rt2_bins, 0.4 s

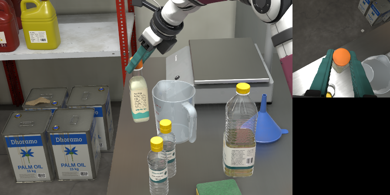R 321 -480 274, 50 -34 -79, -56 -83 0, 29. Camera 236 450 733, 6 -86 -51, -100 -4 -5

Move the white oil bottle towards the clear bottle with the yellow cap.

0 155 112 69 129 127 127 198
